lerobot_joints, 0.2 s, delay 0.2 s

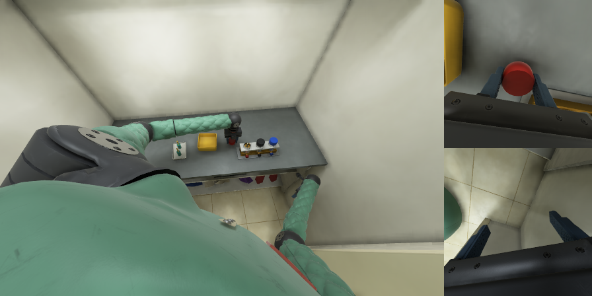R joints 18 -8 15 56 -12 -71 -80, 732 -233 577, 0 0 -100, 95 -30 0, 110. L joints 27 47 -50 97 50 -83 79, 680 336 840, 0 0 -100, 65 -76 -1, 51. Torso joints 931. Base. Head 34 55. Camera 122 45 1678, 46 31 -83, 56 -83 0
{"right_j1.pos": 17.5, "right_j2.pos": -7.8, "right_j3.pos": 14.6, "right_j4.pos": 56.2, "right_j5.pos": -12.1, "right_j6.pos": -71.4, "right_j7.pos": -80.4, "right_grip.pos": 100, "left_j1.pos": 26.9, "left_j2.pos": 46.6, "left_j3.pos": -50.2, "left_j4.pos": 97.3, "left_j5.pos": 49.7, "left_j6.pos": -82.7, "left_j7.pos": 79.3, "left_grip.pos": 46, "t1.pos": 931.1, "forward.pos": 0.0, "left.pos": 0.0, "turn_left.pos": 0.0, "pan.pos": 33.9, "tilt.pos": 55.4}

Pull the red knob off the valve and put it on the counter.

{"right_j1.pos": 17.5, "right_j2.pos": -7.8, "right_j3.pos": 14.5, "right_j4.pos": 56.2, "right_j5.pos": -12.1, "right_j6.pos": -71.4, "right_j7.pos": -80.4, "right_grip.pos": 100, "left_j1.pos": 26.7, "left_j2.pos": 46.5, "left_j3.pos": -50.2, "left_j4.pos": 97.0, "left_j5.pos": 49.4, "left_j6.pos": -82.2, "left_j7.pos": 79.1, "left_grip.pos": 38, "t1.pos": 931.1, "forward.pos": 0.0, "left.pos": 0.0, "turn_left.pos": 0.0, "pan.pos": 33.8, "tilt.pos": 55.4}
